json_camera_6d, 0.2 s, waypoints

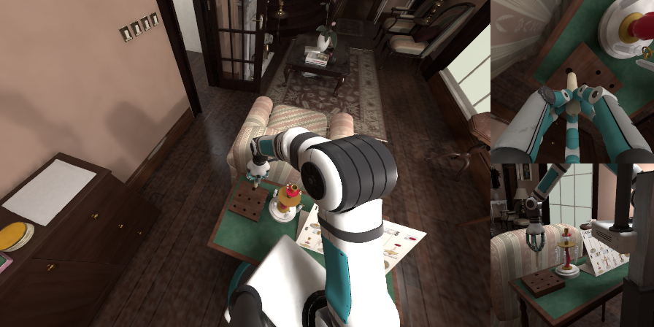R 61 69 847, 0 55 84, -55 69 -46, 16, tips 0 -12 147, 13 -4 147, 10 14 147, -11 15 147, -14 -5 146. Base. Camera 1705, 0 -56 -83
{"arm": {"position": [0.061, 0.069, 0.847], "rotation": [0.832, 0.465, -0.302, -0.555, 0.693, -0.460], "gripper": 0.016, "thumb": [0.000, -0.012, 0.147], "index": [0.013, -0.004, 0.147], "middle": [0.010, 0.014, 0.147], "ring": [-0.011, 0.015, 0.147], "little": [-0.014, -0.005, 0.146]}, "base": [0.000, 0.000, 0.000]}

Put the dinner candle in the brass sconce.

{"arm": {"position": [0.081, 0.055, 0.802], "rotation": [0.832, 0.464, -0.305, -0.555, 0.691, -0.463], "gripper": 0.001, "thumb": [0.000, 0.003, 0.138], "index": [-0.009, 0.003, 0.133], "middle": [-0.002, -0.004, 0.133], "ring": [0.003, -0.005, 0.133], "little": [0.005, 0.002, 0.133]}, "base": [0.000, 0.000, 0.000]}
